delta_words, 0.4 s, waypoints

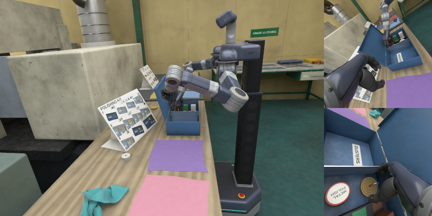R 85 523 1332, -1 100 0, -73 0 -68, 79, tips 15 0 125, 24 93 126, 7 94 125, -10 40 66, -21 39 59. L 30 334 940, -3 98 18, 16 18 -97, 36, tips 15 -21 124, 24 -72 125, 6 -72 126, -10 -40 66, -22 -39 59. Base. Camera 603, -3 35 94, 100 8 0

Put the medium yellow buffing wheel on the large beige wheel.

R right 8 up 43 away 10 tipright 1 open 1t500500500i500500500m500500500r500500500l500500500 L right 0 tipaway 0 close 1t500500500i500500500m500501500r500500500l500500499 B500500500
